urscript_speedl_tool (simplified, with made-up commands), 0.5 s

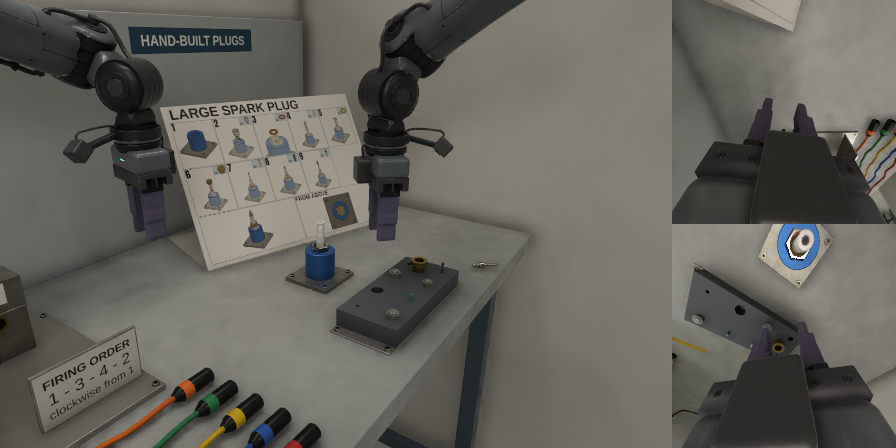R 77 285 733, 0 100 0, -19 0 98, 39. L -281 274 698, 0 100 0, 69 0 -73, 33. Base. Camera 387, 0 36 93, 100 -1 0

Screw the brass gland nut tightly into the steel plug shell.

right: speedl(in_tool([-0.107, -0.042, 0.042, 0.01, 0.00, -0.47]), a=5)
right: rq_move(151)
left: speedl(in_tool([0.000, 0.000, 0.000, 0.00, 0.00, 0.00]), a=5)
left: rq_move(166)
set_base([0.000, 0.000, 0.000])
